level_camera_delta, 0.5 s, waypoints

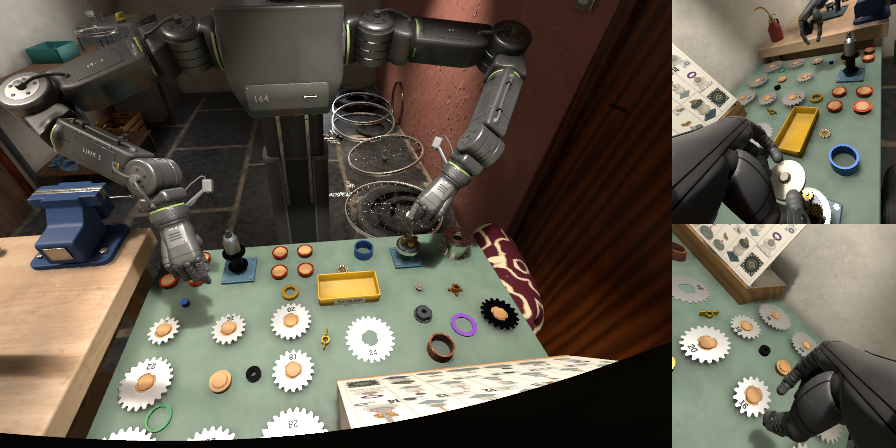R -256 472 388, 12 99 4, 37 -1 -93, 10, tips 13 23 105, 13 55 105, 5 37 62, -9 34 55, -18 33 50. L 177 462 546, -27 94 22, 62 -1 78, 20, tips 15 -16 91, 14 -60 92, 5 -37 57, -8 -35 50, -18 -34 45. Base. Camera 1404, 0 66 75, 100 0 0

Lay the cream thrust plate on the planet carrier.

R500500500500500500501t500500500i500500500m500500499r500500499l501500499 L500563500500500500485t499497499i500504499m500500500r500500500l500500500 B500500500
